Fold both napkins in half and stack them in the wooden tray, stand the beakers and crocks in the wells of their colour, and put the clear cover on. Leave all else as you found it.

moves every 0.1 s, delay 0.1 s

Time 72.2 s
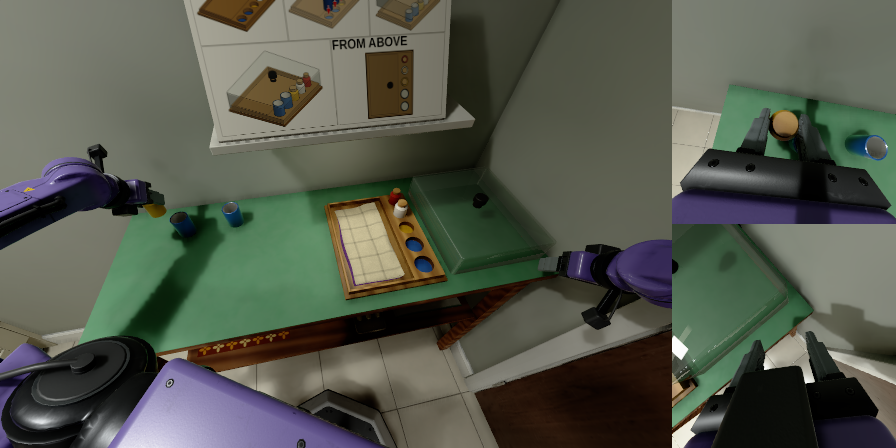C550 R621625320518584551595500467060e590515241 L380617366488579560598500519039e370557253 E519550

L574493496
L574498496
L574501496
L574504497
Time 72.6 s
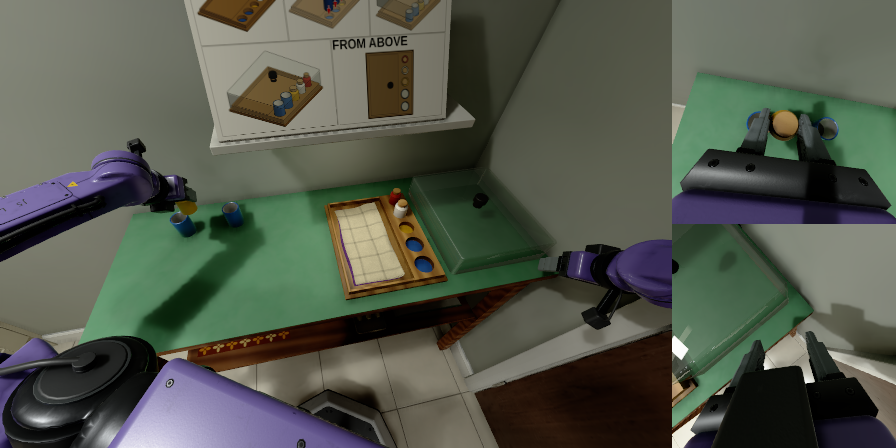C550 R621625320518584551595500467060e590515241 L404614365488579560598500519039e369559259 E519550

L574506496
L574508496
L574509496
L574510496
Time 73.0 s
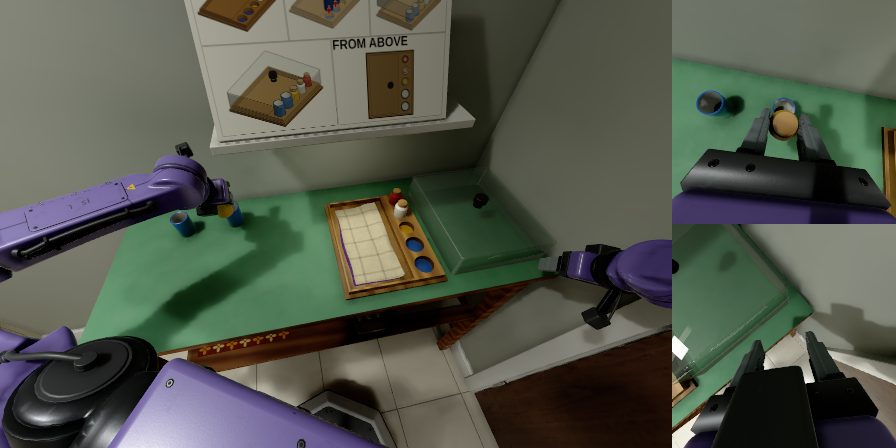C550 R621625320518584551595500467060e590515241 L427615364488579560598500519039e371567275 E519550

L573510497
L573510497e543544560
L574510497e550543557
L574509497e556540552
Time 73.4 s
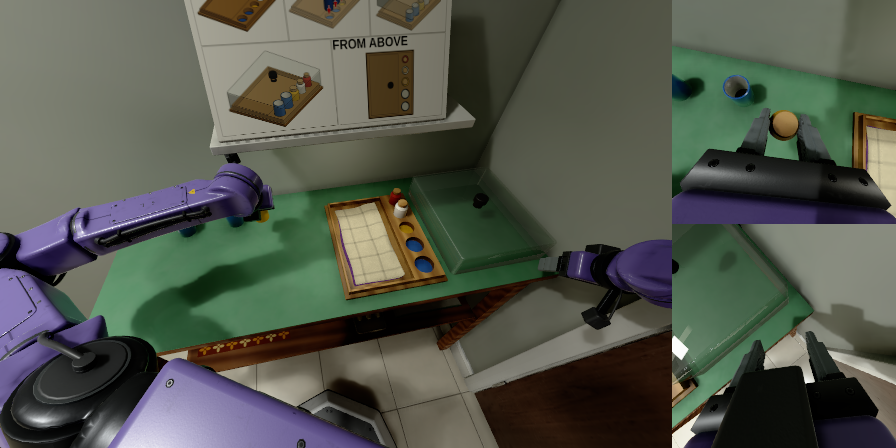C550 R621625320518584551594500467060e590515241 L448619363488579560598500519039e381580295 E519550

L574508497e560533547
L575508497e565527542
L575507497e568521537
L575506498e569517531
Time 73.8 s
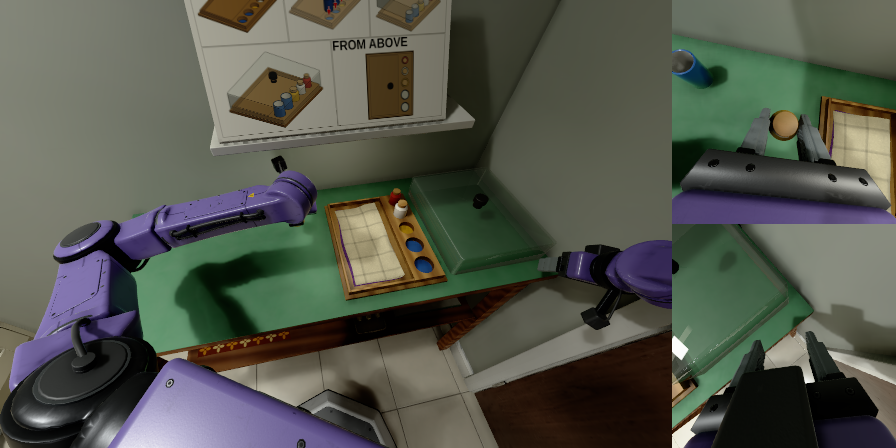C550 R621625320518584551594500467060e590515241 L471622362488579560598500519039e400592311 E519550

L575505498e570511526
L575504499e571508520
L575503499e572504515
L574501500e572500510
